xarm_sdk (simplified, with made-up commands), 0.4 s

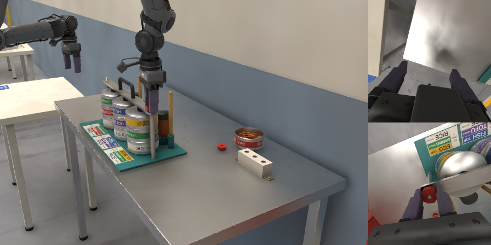R 185 -431 199, -1 0 -100, 32 95 0, 31. L 257 296 180, 0 0 -100, 0 -100 0, 94. Base. Camera -451 -1308 583, 61 69 -38, 75 -66 0
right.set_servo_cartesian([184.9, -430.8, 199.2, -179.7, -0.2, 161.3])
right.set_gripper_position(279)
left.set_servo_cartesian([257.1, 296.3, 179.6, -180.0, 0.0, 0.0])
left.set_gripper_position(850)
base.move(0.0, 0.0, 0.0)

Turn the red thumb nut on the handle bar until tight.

right.set_servo_cartesian([184.9, -430.7, 200.2, -179.4, -0.4, 160.9])
right.set_gripper_position(414)
left.set_servo_cartesian([256.9, 296.0, 179.5, -180.0, 0.0, 0.0])
base.move(0.1, 0.1, 0.0)
